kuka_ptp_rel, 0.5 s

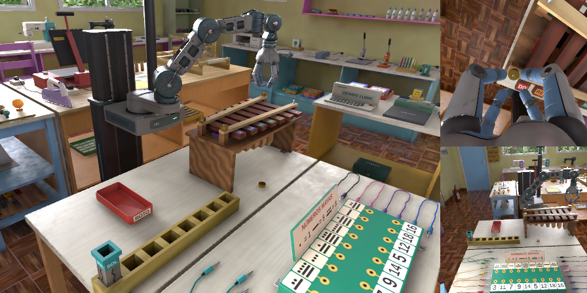R joints -3 -54 31 59 3 90 165, 477 387 299, 0 0 -100, -36 -93 0, 42, tips 0 -30 157, 31 0 157, 0 31 158, -31 0 157. Torso joints 567. Base. Camera 1201 -846 642, -56 71 -44, 77 63 5

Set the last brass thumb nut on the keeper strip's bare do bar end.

PTP_REL {A1 -0.46, A2 0.30, A3 -0.57, A4 0.76, A5 0.54, A6 -0.24, A7 -0.37}
GRIP(42.0)
SET_base({forward 63.1, left 0.0, turn_left -0.02})
